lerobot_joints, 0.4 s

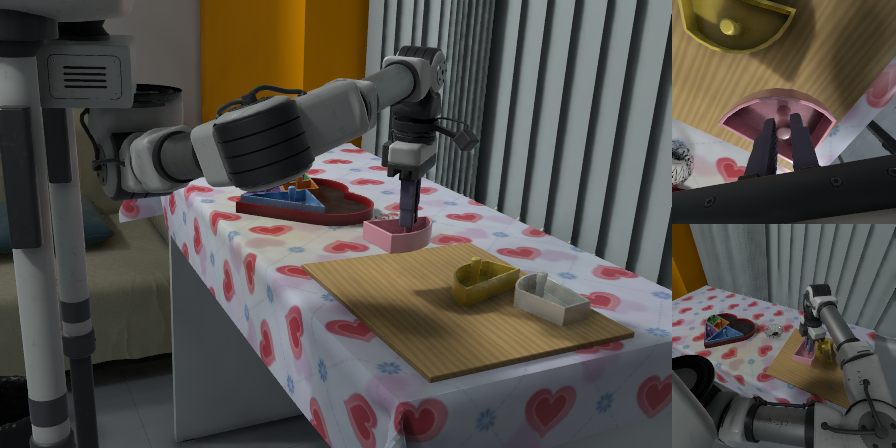R joints 71 104 -75 117 -71 97 -97, 642 -69 125, 0 0 -100, -55 -84 0, 15. Torso joints 618. Base. Camera 284 -1081 456, 22 92 -31, 97 -22 4
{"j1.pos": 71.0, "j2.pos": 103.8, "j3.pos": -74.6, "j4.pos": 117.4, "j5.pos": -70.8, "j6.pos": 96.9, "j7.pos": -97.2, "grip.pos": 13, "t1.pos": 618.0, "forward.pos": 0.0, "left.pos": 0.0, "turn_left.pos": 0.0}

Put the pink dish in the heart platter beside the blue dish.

{"j1.pos": 54.0, "j2.pos": 108.3, "j3.pos": -76.9, "j4.pos": 117.9, "j5.pos": -67.9, "j6.pos": 92.4, "j7.pos": -75.6, "grip.pos": 6, "t1.pos": 618.0, "forward.pos": 0.0, "left.pos": 0.0, "turn_left.pos": 0.0}
